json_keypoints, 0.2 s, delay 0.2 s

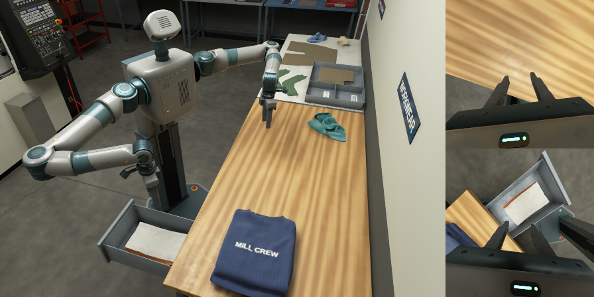R 403 -382 1008, 0 0 -100, -94 35 1, 60. L 404 378 1007, 0 0 -100, 82 -57 0, 59. Base. Camera 1181 -765 1941, -54 55 -63, 72 69 -2
{"right": {"points": [403.3, -382.3, 1127.7, 440.3, -395.8, 1007.5, 365.2, -368.2, 1007.9]}, "left": {"points": [404.2, 377.6, 1127.5, 436.1, 355.1, 1007.3, 371.2, 400.5, 1007.7]}, "base": [0.0, 0.0, 0.000]}

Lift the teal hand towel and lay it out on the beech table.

{"right": {"points": [402.8, -381.4, 1128.2, 439.9, -395.1, 1008.0, 364.8, -367.5, 1008.3]}, "left": {"points": [403.8, 378.4, 1127.4, 435.8, 355.7, 1007.3, 371.0, 401.2, 1007.5]}, "base": [56.0, 108.5, 0.182]}
